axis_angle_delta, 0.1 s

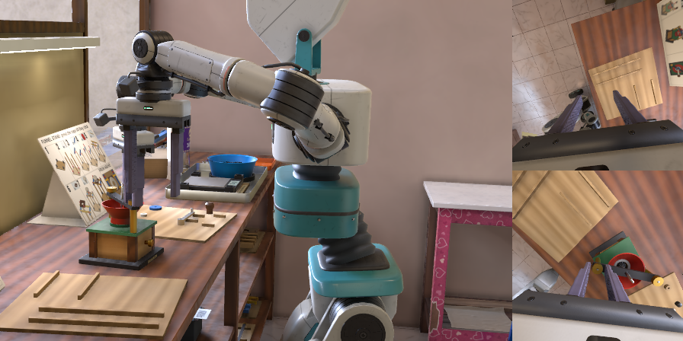R 468 27 168, 0 0 -100, 58 -82 0, 34. L 370 370 273, 0 0 -100, 97 -24 0, 75. Base. Camera 170 1712 573, 1 -98 -19, -100 -1 3

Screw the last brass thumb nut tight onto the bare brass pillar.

right position: 0.0 0.0 0.0; rotation: 0.00 0.00 1.00 20.5; gripper: 1.6
left position: 0.0 0.0 0.0
base: 0.0 0.0 0.0
